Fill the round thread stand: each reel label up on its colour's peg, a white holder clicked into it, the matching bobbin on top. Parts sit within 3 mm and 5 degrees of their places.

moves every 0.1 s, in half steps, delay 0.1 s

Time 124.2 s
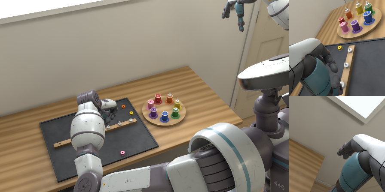C540 R610682612500600501465499593119t521486652i530630654m506630655e707693552 L452794553501600502451502413000t524457633i527428635m509446592e454755421

L414522474
L442530482498498502500
L466530490498498502500e498494498
L488520498
L496506500
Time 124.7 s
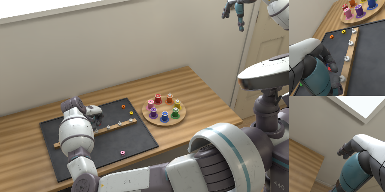C540 R610682612500600501465499593119t521486652i530630654m506630655e708692552 L438801549500600501453501412000t524457633i527428635m509446592e453753420

hold
hold
L504508500
L508516498
L508522498
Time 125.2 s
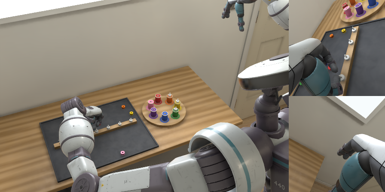C540 R610682612500600501465499593119t521486652i530630654m506630655e708693552 L439803548500600500453500412000t524457633i527428635m509446592e454754419

L502520500
L500518502
L500516500
L500510500
hold
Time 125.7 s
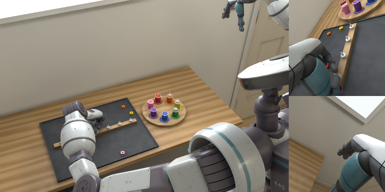C540 R610682612500600501465499593119t521486652i530630654m506630655e708693552 L440807548500600500453500412000t524457633i527428635m509446592e455755419

hold
Lt500497500i500503501
Lt500495500i500504501
Li500505500
Lt500501500i500505500
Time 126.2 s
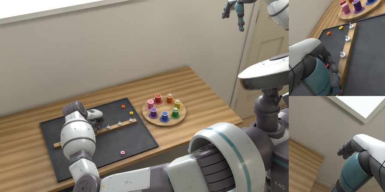C540 R610682612500600501465499593119t521486652i530630654m506630655e708693552 L440806549500600501453500412000t524453634i527431636m509446592e455755419

Lt500499499i500501499
Lt501496497i501503498m500500497
Lt501492496i501504497m500501496
hold
Lm500500496
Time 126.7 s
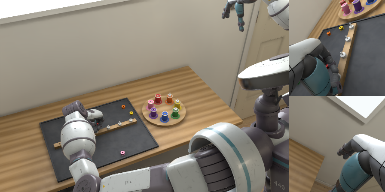C540 R610682612500600501465499594119t521486652i530630654m506630655e708693552 L440807549500600501453500412000t524453632i528432635m509447589e455755419

Li501505498m500500496
Lm500500496
Lm500500496
hold
L500490500i501506497m500500496
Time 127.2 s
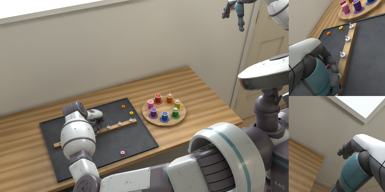C540 R610682612500600501465499593119t521486652i530630654m506630655e708693552 L440807549500600501453501412000t524452632i528432635m509447583e455755419

L500470500500502500500
L504442504500504500500m500499498
L514420512502504500500
L536420528502504498500m500498499
L560438546
